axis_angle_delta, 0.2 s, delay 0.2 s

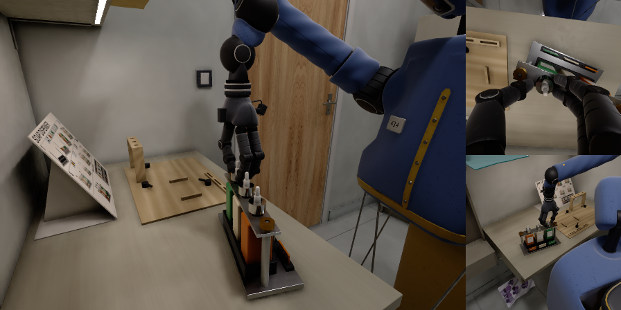R 620 -14 174, 0 1 -100, -36 93 1, 37, tips 0 -30 176, 15 29 178, -15 29 178. Base. Camera 733 552 401, -17 -93 -31, -98 18 0

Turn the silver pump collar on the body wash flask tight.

position: 0.1 0.1 0.1; rotation: 0.00 -0.01 1.00 44.6; gripper: 3.7; thumb: 0.0 0.0 0.0; index: 0.0 -0.1 0.0; middle: 0.0 0.0 0.0
base: 0.0 0.0 0.0
